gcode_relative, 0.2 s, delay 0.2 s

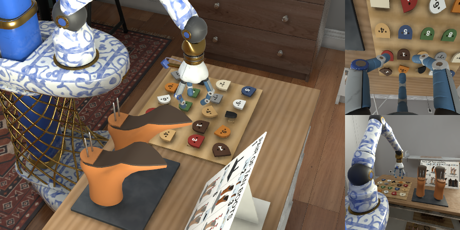R 537 -82 134, 0 0 -100, 49 87 0, 53, tips 0 -39 146, 28 16 146, -28 16 146. Base. Camera 900 -1192 1100, -27 70 -66, 94 35 -2

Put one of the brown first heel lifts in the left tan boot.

G91 G1 X5.2 Y1.9 Z-17.6 A-0.2 B-0.3 C-0.8 S58.7
